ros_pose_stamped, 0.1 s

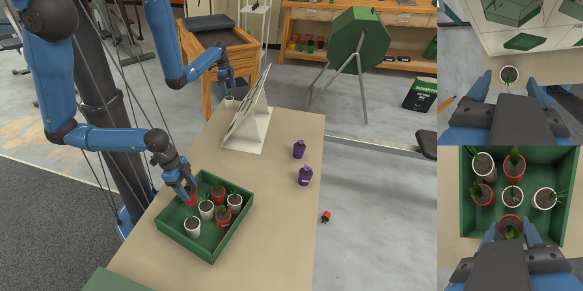R 343 -181 902, 37 2 -93, 4 -100 0, 52. L 245 534 916, 27 -6 -96, -22 -98 0, 78. Base. Camera 646 -645 1573, -28 70 -65, 93 35 -3
right_pose: {position: {x: 0.3433, y: -0.1811, z: 0.9021}, orientation: {x: -0.982, y: -0.017, z: -0.188, w: 0.005}}
right_gripper: {position: 0.0520}
left_pose: {position: {x: 0.2450, y: 0.5342, z: 0.9159}, orientation: {x: 0.984, y: -0.109, z: 0.137, w: 0.017}}
left_gripper: {position: 0.0780}
base: {forward: 0.0000, left: 0.0000, turn_left: 0.000}

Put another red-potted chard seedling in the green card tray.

right_pose: {position: {x: 0.3433, y: -0.1811, z: 0.8712}, orientation: {x: -0.982, y: -0.017, z: -0.188, w: 0.005}}
right_gripper: {position: 0.0499}
left_pose: {position: {x: 0.2458, y: 0.5334, z: 0.8730}, orientation: {x: 0.984, y: -0.109, z: 0.137, w: 0.015}}
base: {forward: 0.0000, left: 0.0002, turn_left: 0.000}
